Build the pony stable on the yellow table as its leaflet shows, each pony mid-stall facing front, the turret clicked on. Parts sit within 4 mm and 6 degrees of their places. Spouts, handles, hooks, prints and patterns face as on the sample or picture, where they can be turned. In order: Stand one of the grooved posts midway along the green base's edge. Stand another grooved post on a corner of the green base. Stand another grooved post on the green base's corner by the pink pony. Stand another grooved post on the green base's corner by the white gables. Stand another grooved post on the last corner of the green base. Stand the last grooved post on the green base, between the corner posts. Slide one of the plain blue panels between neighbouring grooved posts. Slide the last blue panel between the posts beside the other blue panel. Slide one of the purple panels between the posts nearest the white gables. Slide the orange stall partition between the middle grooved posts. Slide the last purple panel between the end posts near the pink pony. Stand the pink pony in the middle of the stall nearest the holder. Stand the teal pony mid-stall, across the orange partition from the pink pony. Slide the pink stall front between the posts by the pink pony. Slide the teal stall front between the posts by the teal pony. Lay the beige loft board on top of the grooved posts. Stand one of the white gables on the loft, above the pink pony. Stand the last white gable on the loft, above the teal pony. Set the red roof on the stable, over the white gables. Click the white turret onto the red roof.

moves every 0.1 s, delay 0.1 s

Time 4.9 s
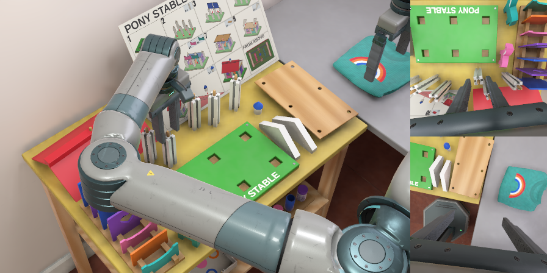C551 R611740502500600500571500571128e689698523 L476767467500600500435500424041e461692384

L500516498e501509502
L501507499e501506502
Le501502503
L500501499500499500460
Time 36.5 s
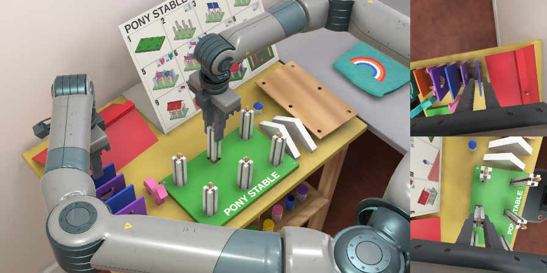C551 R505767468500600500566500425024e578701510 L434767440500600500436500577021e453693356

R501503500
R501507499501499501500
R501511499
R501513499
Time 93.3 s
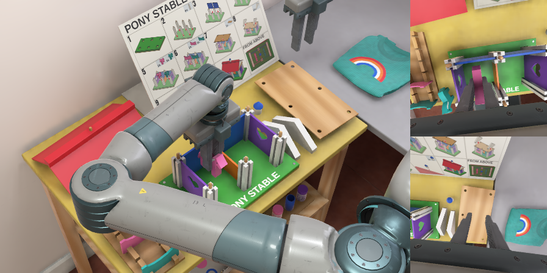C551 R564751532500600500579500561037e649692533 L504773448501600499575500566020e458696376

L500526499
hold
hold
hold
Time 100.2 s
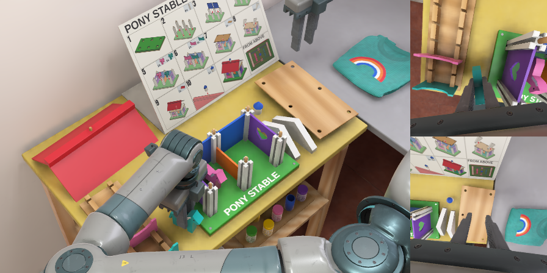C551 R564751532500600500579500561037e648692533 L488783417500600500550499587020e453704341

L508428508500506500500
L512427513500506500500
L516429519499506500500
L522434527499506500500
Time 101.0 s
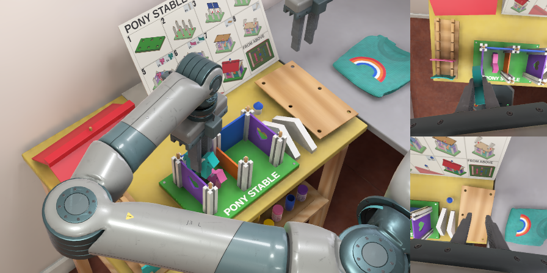C551 R564751532500600500579500561037e648692533 L497746429500600500560500580020e454681356

L544492557500506500500
L544507557501506500500
L542520555501506500500
L538534549501506500500
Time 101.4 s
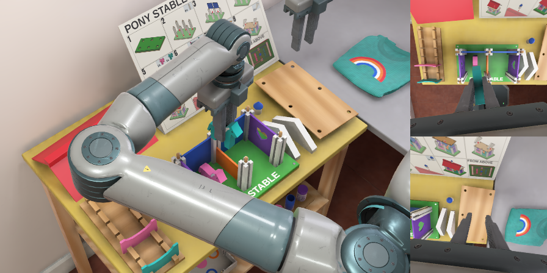C551 R564751532500600500579500561037e648692533 L512742449500600499565501576020e460677379

L533546543501506500500
L526557534501506500500e519535540
L520565525501506500500e515540530
Re498500501 L514570517501506500500e511543520
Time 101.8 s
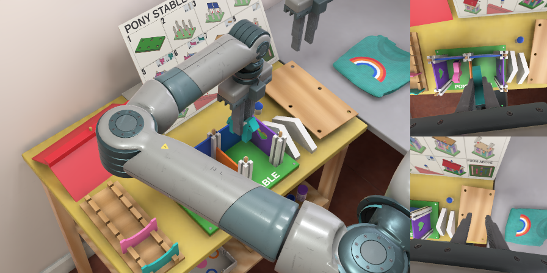C551 R564751532500600500579500561037e648692533 L522756463500600499570501571020e467685396

L509570510501506500500e508545512
L505560505501505500500e506539507
L502545502501504500500e503529502
L501527500
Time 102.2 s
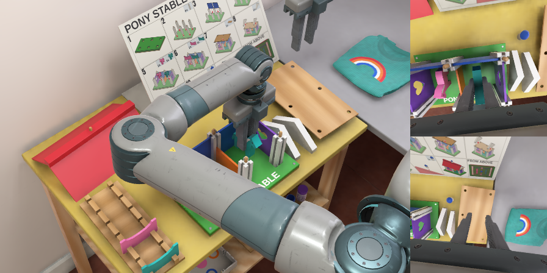C551 R564751532500600500579500561037e649692533 L525775466500600499574501567020e471697402

hold
hold
hold
hold
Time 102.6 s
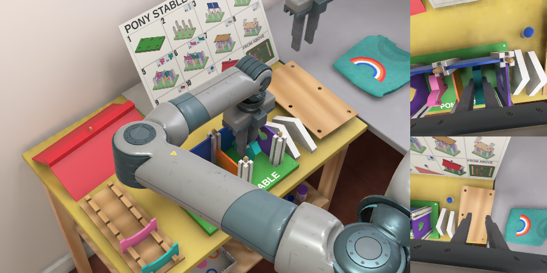C551 R564751532500600500579500561037e649692533 L525782467500600500575500566020e471702402

L500504499
L500507499500499500500
L500510499
L500510499
L500507499
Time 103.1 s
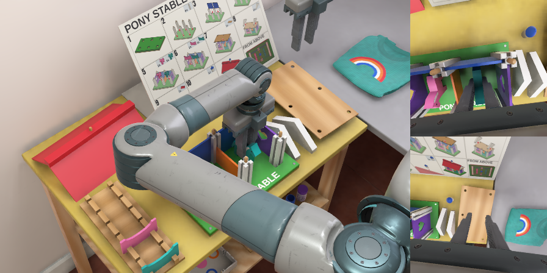C551 R564751532500600500579500561037e649692533 L525784467500600500575500566020e471703402

hold
hold
L500500499500500500513
hold
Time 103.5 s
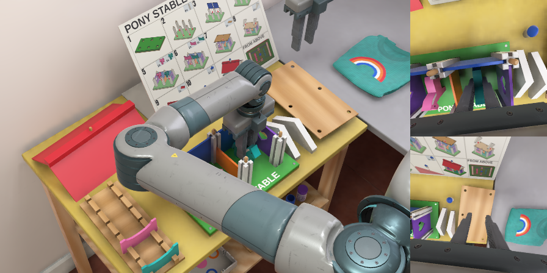C551 R564751532500600500579500561037e649692533 L525785467500600500575500566020e472704402

hold
hold
L500498499
L500490499
L500480499
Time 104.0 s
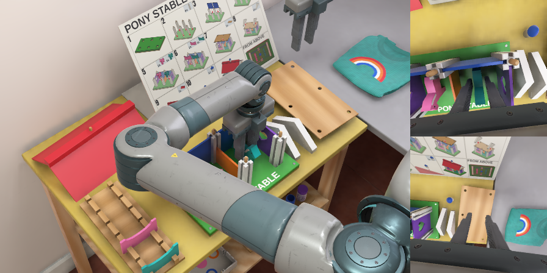C551 R564751532500600500579500561037e649692533 L525785467500600500575500566033e472704402

L500462499
L499448497500499499500
L494446493500495499500
L488453487500489500500
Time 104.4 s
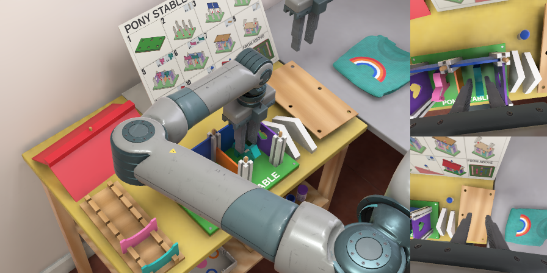C551 R564751532500600500579500561037e649692533 L525774467500600500575500567033e471699402

L479468479500483500500
L472481473500478500486e482487469
L467491468500475500500e480492463
L466496466500474500500
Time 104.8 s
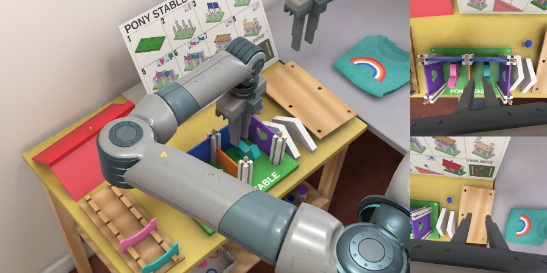C551 R564751532500600500579500561037e649692533 L519764461500600500562500579019e467692396

L465498466500474500500
L465498466500474500500
L465499466500474500500
L465500465500474500500
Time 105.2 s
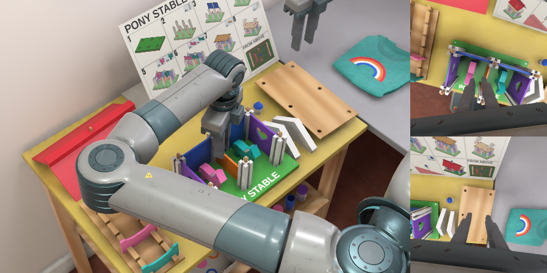C551 R564751532500600500579500561037e649692533 L508764451500600501537499593019e460691382

L465500465499475500500
L465500465499475500500
L465499466499475500500e490497457
L466499466500474500500
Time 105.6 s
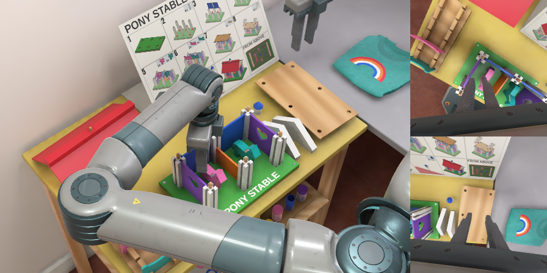C551 R564751532500600500579500561037e649692533 L497764441500600500511500599019e455691368

L465499466500474500500
L465500466500474500500
L465500466500474500500
L465499466500474501500
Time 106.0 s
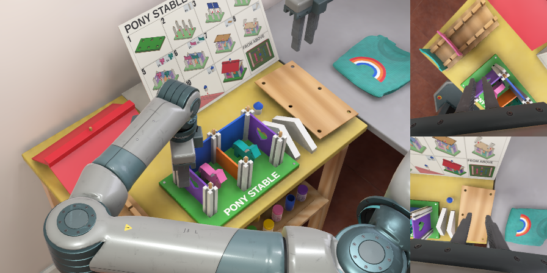C551 R564751532500600500579500561037e649692533 L486764431501600501483500599019e453691354

L466499466499474501500
L466500466499474500500
L466502466499474500500
L467507468500475500500
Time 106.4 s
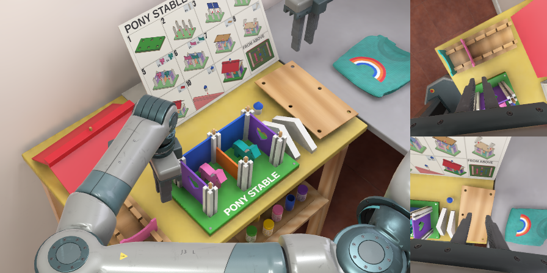C551 R564751532500600500579500561037e649692533 L475764420500600500456500590019e452691340

L474520475500479501500e502507472
L482533483500485501500
L491538491500491500500
L496535495
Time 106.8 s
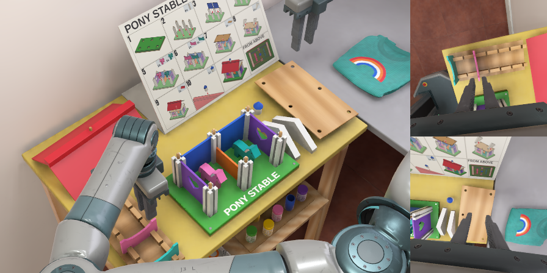C551 R564751532500600500579500561037e649692533 L467771413500600500438500578019e453693330

L500523498
L501512499
hold
hold
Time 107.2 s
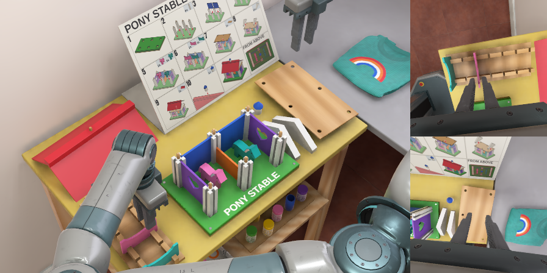C551 R564751532500600500579500561037e649692533 L466778412501600500436500577019e453697329

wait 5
L501499500
hold
hold
L501510499
L501521499
L501529499
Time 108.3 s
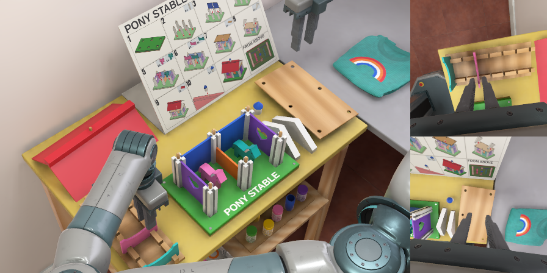C551 R564751532500600500579500561037e649692533 L466779413500600500436500577019e453698329

L501528500500500501500
L501520499
L501511499
hold
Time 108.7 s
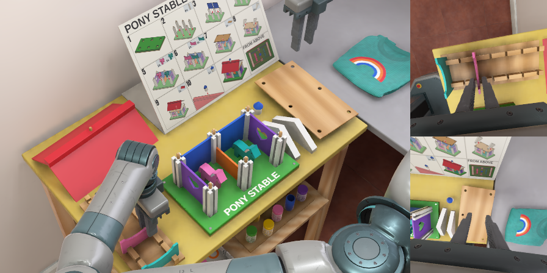C551 R564751532500600500579500561037e649692533 L466787413500600500436500577019e453702330

L500500499500500500481
hold
L500499500
hold
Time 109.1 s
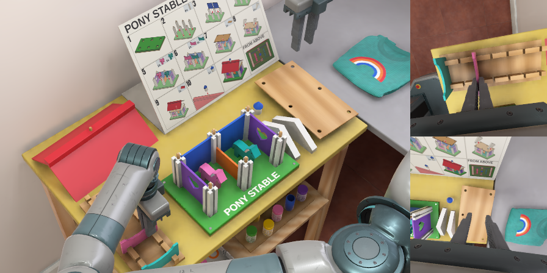C551 R564751532500600500579500561037e649692533 L466788412500600500436500577004e453703330

L501499500
hold
hold
L501489499
L501477499
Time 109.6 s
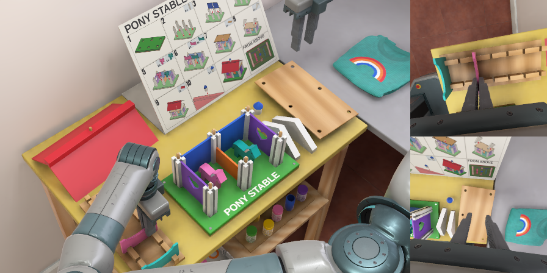C551 R564751532500600500579500561037e649692533 L466788413500600500436500577004e453703330

L500456499e499479500
L502441501
L513433506
L527435514
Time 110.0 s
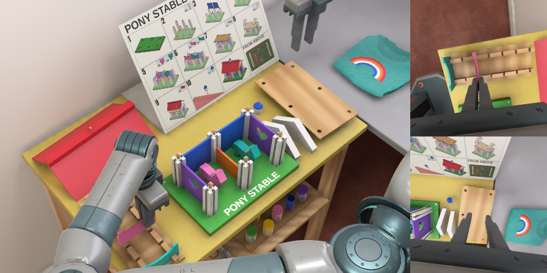C551 R564751532500600500579500561037e649692533 L466776413500600500436499577004e453698329

L542443522499499500500e497472533
L552451528e498474546
L558456532e500473554
L561459533
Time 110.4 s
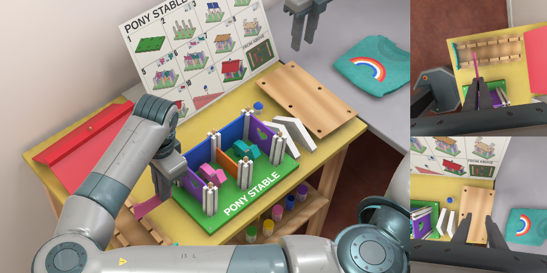C551 R564751532500600500579500561037e648692533 L479758419499600500435500576004e452689337

L562460534500499499500
L562460533
L562461534
L562465533
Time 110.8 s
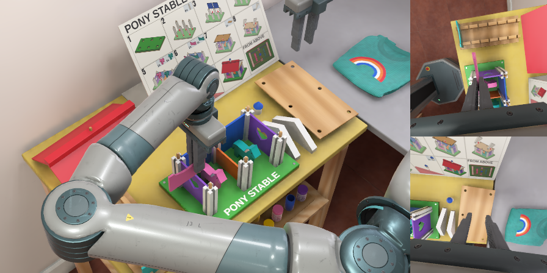C551 R564751532500600500579500561037e648692533 L497746430500600500435500576004e453681355

L558479532e518481561
L552499528
L537527519
L521549510
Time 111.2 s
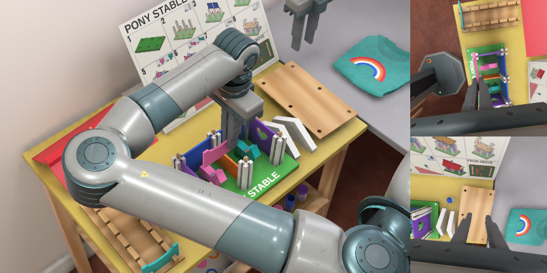C551 R564751532500600500579500561037e648692533 L515740440500600499435500576004e459674374

L508555503501499499500
L502547499
L501529499
L501515498
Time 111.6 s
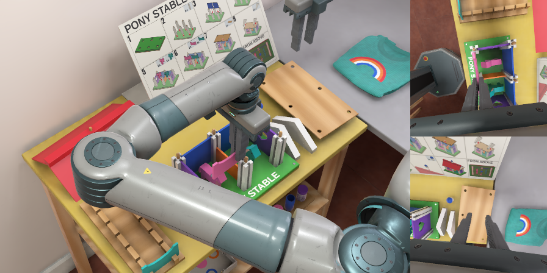C551 R564751532500600500579500561037e648692533 L518754442500600500434501575004e460683380

hold
L500501499
hold
hold
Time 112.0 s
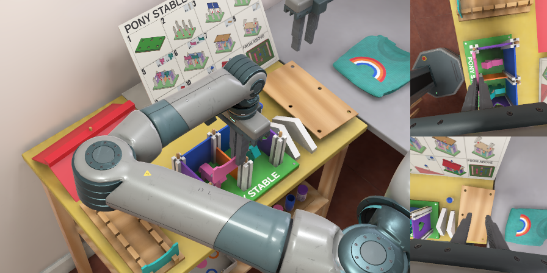C551 R564751532500600500579500561037e649692533 L519758442500600500434500575004e460686380

hold
hold
L500499498
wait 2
L499502498
L499505498
L500509498
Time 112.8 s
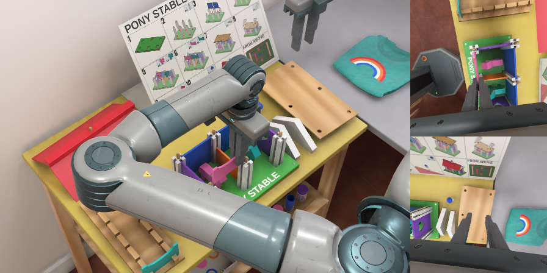C551 R564751532500600500579500561037e649692533 L518758442500600500434500575004e460686380

L500514499
L500526499e501515503
L500541499
L500556499
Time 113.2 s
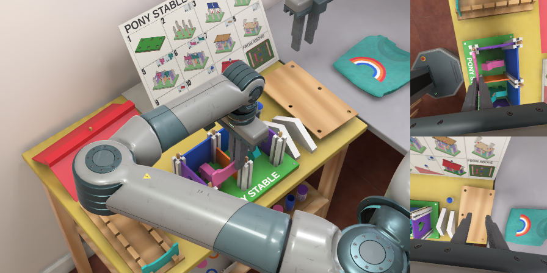C551 R564751532500600500579500561037e649692533 L518763442500600500434500575004e459689380

L500564499
L500557499
L501542499
L501524499501501501500
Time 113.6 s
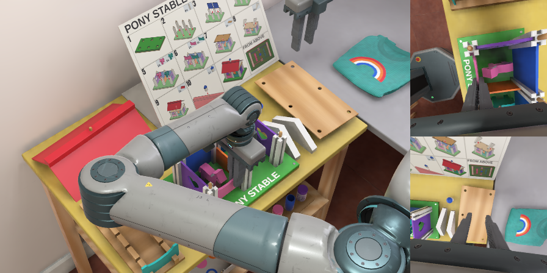C551 R564751532500600500579500561037e649692533 L518782442501600500434501575004e460700381

L501511499
hold
L500501499500500500500
hold
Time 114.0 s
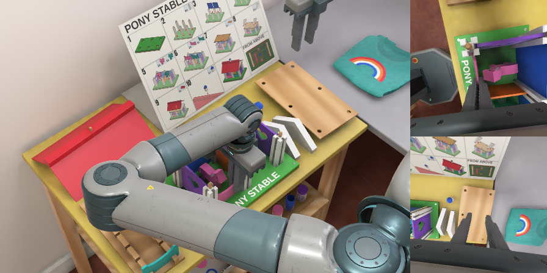C551 R564751532500600500579500561037e649692533 L518786442500600500434500576004e460704381

hold
L500499499
hold
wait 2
L500499499500500500513
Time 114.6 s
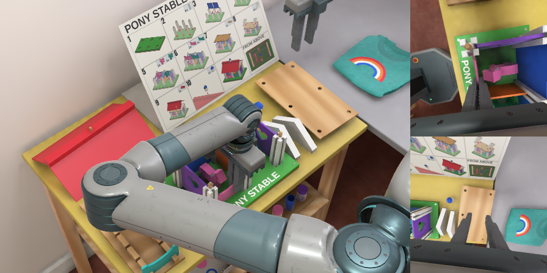C551 R564751532500600500579500561037e649692533 L518786442500600500434500575004e460704381

hold
hold
L500493499
L500485499
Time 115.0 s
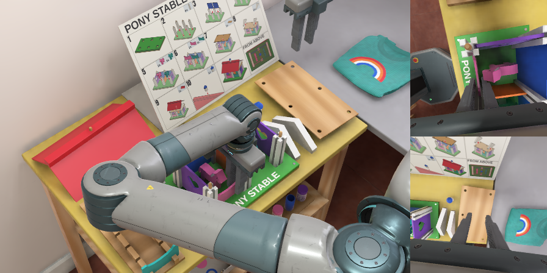C551 R564751532500600500579500561037e649692533 L518786442500600500434500575017e460704381

L500468498
L499451496
L494439491
L488435484
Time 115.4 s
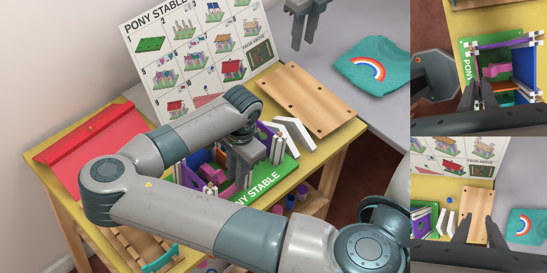C551 R564751532500600500579500561037e649692533 L518777441500600500434500575017e460700381

L479439474500501500500
L472447465500501500503e486467451
L464460456e485476438
L459471450e487482430
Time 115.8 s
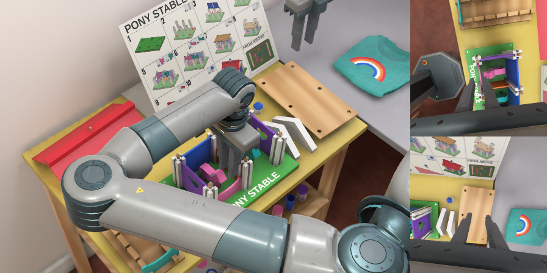C551 R564751532500600500579500561037e649692533 L511758434500600500435500576020e457688372

L456483446
L454492444
L454502444500501500500
L455510444
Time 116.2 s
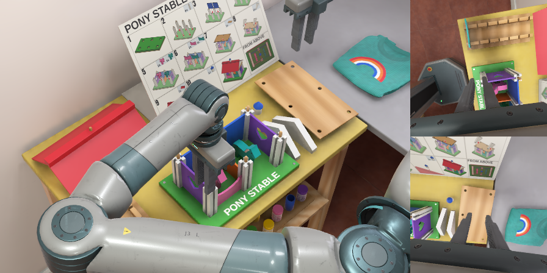C551 R564751532500600500579500561037e649692533 L498753418500600500435500576020e453684349

L458523448
L462534452
L469547462e507523452
L477555471e507523467
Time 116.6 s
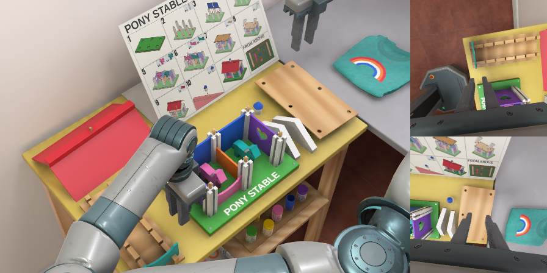C551 R564751532500600500579500561037e649692533 L484760402500600501436500577020e453689325

L486552482499501500500
L493543490
L497527495
L500514498
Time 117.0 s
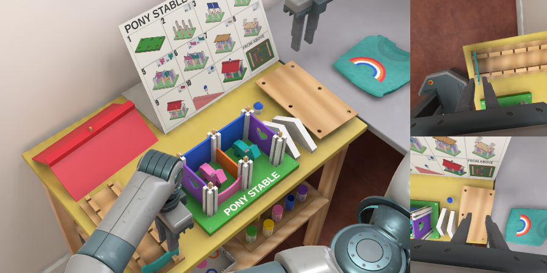C551 R564751532500600500579500561037e649692533 L479776397501600500436501577020e455695316

hold
L501501499
hold
hold
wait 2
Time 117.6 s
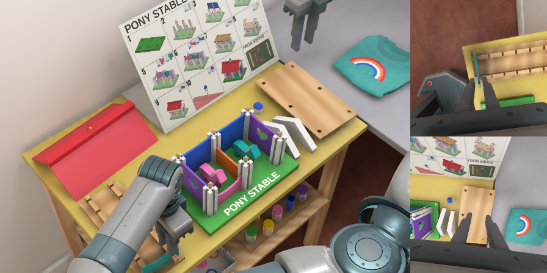C551 R564751532500600500579500561037e648692533 L479778396500600500436500577020e455697316

L501499500
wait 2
L501510500
L501521500
L502529500500499501500
L501529500
L501521499
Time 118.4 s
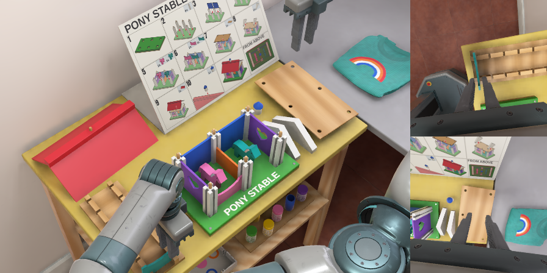C551 R564751532500600500579500561037e648692533 L480783397500600500436500577020e455699317

hold
hold
L501500500501500500480
hold
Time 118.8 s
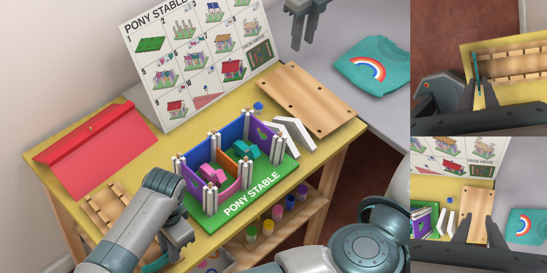C551 R564751532500600500579500561037e648692533 L480788397500600500436500576020e455702318

hold
hold
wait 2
L500490499
L501479499
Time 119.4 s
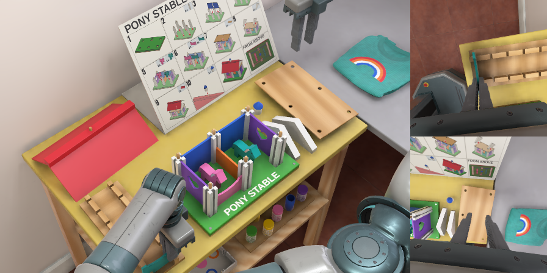C551 R564751532500600500579500561037e648692533 L480788397500600501435499576004e455702317

L501459500
L504444503e498473502
L513438513e495472517
L524439524e493472535
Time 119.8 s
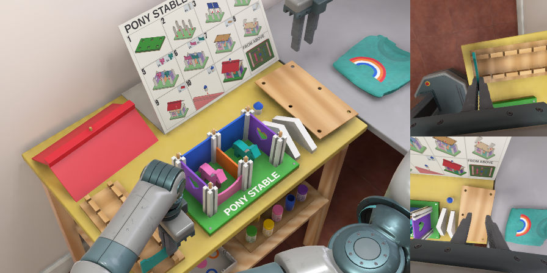C551 R564751532500600500579500561037e648692533 L480779397500600501435499576004e455698316

L535448536e491475554
L542456544
L547464548
L549468550
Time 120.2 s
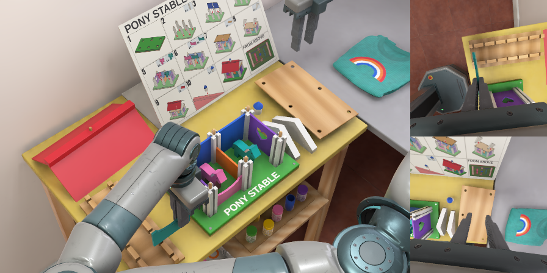C551 R564751532500600500579500561037e648692533 L488762406499600501435499576004e453690329

L550471551
L550472552500499499500
L550472552
L550472552e519476578
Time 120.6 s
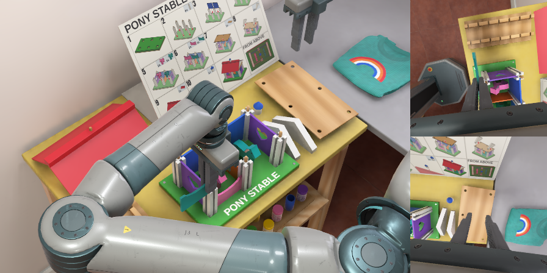C551 R564751532500600500579500561037e648692533 L503753422500600500435500576004e453684354

L550472552e523476575
L551473552
L551475552
L551480552
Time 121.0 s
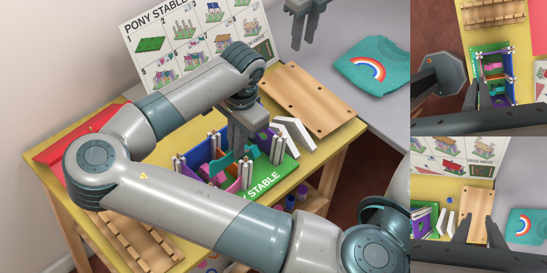C551 R564751532500600500579500561037e648692533 L519744438500600500435500576004e460676377

L550491552501499500500
L547506549
L536530536
L522548522e516528530
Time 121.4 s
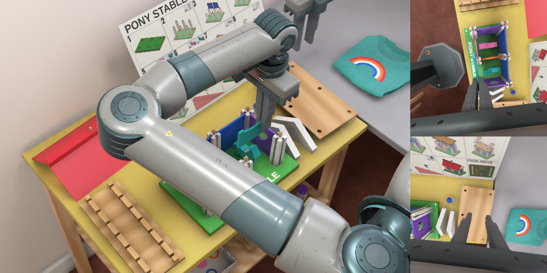C551 R564751532500600500579500561037e649692533 L534740455500600500434500575004e471673399

L510552509e506531515
L503544502e501529507
L501527499e500518503
Le499511501
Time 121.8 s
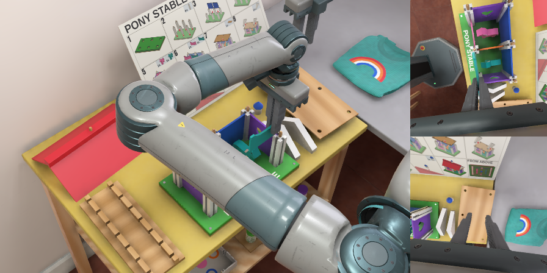C551 R564751532500600500579500561037e648692533 L540755460500600500434500575004e475681406

hold
hold
L500500499
hold
